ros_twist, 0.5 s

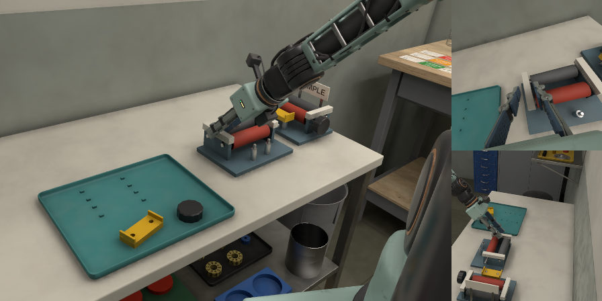R 668 70 87, 59 35 -73, 51 -86 0, 35. Camera -166 258 517, 84 -20 -50, -19 -98 7

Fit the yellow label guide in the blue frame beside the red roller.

twist: {linear: {x: -0.084, y: 0.033, z: 0.067}, angular: {x: -0.02, y: 0.04, z: 0.05}}
gripper: {position: 0.097}
